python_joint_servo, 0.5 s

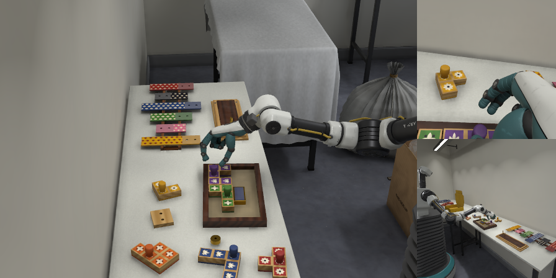R joints 25 47 84 42 -53 33, 592 -527 86, 35 24 -91, 84 -51 18, 36, tips 15 21 124, 24 72 125, 6 72 125, -10 41 65, -21 39 58. Torso joints 270. Base. Camera 836 898 1034, -13 -84 -52, -99 16 -1
arm.servo_j([0.441, 0.824, 1.470, 0.734, -0.933, 0.580])
arm.gripper.move(0.036)
arm.move_thumb(0.015, 0.021, 0.124)
arm.move_index(0.024, 0.072, 0.125)
arm.move_middle(0.006, 0.072, 0.125)
arm.move_ring(-0.010, 0.041, 0.065)
arm.move_little(-0.021, 0.039, 0.058)
torso.move(0.270)
base.move(0.000, 0.000, 0.000)

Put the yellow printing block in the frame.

arm.servo_j([0.368, 0.717, 1.612, 0.343, -0.832, 0.563])
arm.move_thumb(0.015, 0.020, 0.124)
arm.move_index(0.024, 0.073, 0.125)
arm.move_middle(0.006, 0.073, 0.125)
arm.move_ring(-0.010, 0.041, 0.066)
arm.move_little(-0.021, 0.039, 0.059)
